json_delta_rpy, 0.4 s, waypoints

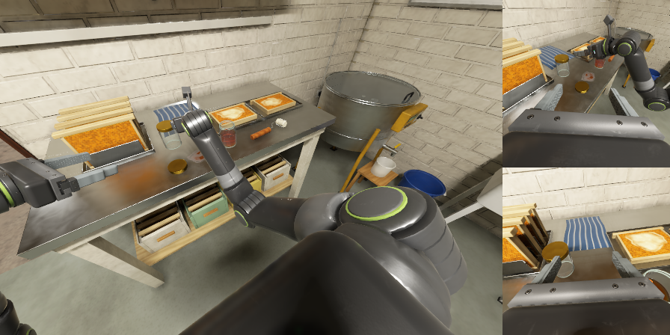R 733 -155 140, 91 -7 -41, -8 -100 1, 98. L 547 108 203, 49 -79 -37, -85 -53 0, 90. Camera 124 -43 479, 58 -38 -72, -54 -84 0

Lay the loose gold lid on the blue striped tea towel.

{"right": {"position": {"x": 22.5, "y": 81.4, "z": -6.7}, "rotation": {"roll": -0.1, "pitch": -4.8, "yaw": 4.4}}, "left": {"position": {"x": 0.1, "y": 0.4, "z": -0.1}}}
